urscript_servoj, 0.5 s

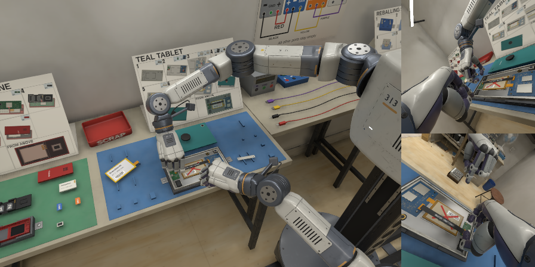R joints 79 46 -92 58 127 -73 -88, 609 -308 42, -1 0 -100, 1 100 0, 11, tips 17 29 107, 17 65 108, 6 43 74, -10 40 66, -22 39 60. L joints 45 8 -65 94 -164 37 -151, 548 -196 81, 35 -45 -82, -51 65 -57, 0, tips 21 -44 80, 18 -45 123, 6 -43 74, -10 -41 66, -22 -39 60. Torso joints 655. Base. Camera 765 274 772, -28 -67 -69, -92 38 0
servoj([1.3802, 0.8107, -1.6050, 1.0107, 2.2169, -1.2757, -1.5322]) # right
rq_move(227) # right
set_thumb([0.017, 0.029, 0.107]) # right
set_index([0.017, 0.065, 0.108]) # right
set_middle([0.006, 0.043, 0.074]) # right
set_ring([-0.010, 0.040, 0.066]) # right
set_little([-0.022, 0.039, 0.060]) # right
servoj([0.7777, 0.1422, -1.1386, 1.6335, -2.8547, 0.6460, -2.6354]) # left
rq_move(255) # left
set_thumb([0.021, -0.044, 0.080]) # left
set_index([0.018, -0.045, 0.123]) # left
set_middle([0.006, -0.043, 0.074]) # left
set_ring([-0.010, -0.041, 0.066]) # left
set_little([-0.022, -0.039, 0.060]) # left
set_torso([0.655])
set_base([0.000, 0.000, 0.0000])

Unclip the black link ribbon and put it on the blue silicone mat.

servoj([1.3782, 0.7948, -1.6411, 0.9830, 2.2431, -1.2555, -1.5661]) # right
rq_move(226) # right
set_thumb([0.017, 0.028, 0.107]) # right
set_index([0.018, 0.066, 0.108]) # right
set_little([-0.021, 0.039, 0.059]) # right
servoj([0.7432, 0.0989, -1.1033, 1.6042, -2.8573, 0.6503, -2.6920]) # left
set_index([0.018, -0.046, 0.123]) # left
set_ring([-0.010, -0.040, 0.066]) # left
set_torso([0.656])
set_base([0.000, 0.000, -0.0003])
